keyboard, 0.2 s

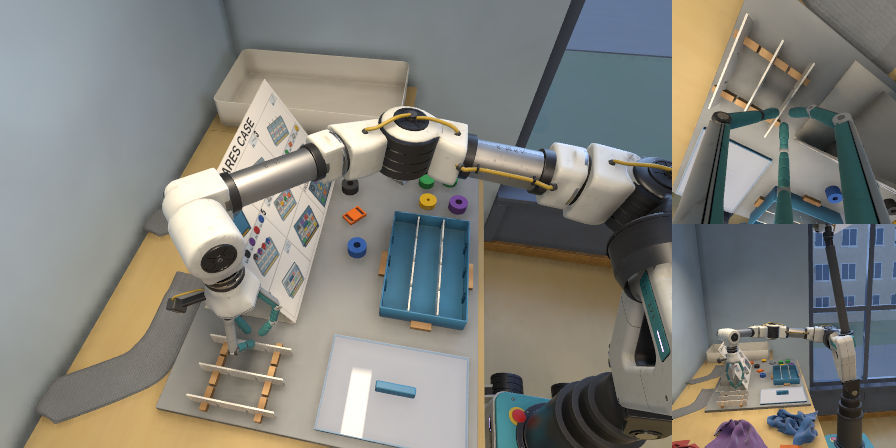R -174 736 326, 1 100 0, 16 0 99, 17, tips 0 -15 199, 13 8 199, -13 8 200. Base. Camera 816, -3 79 61, 100 3 0

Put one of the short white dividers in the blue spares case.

> a2 f1 w1 e1 x1
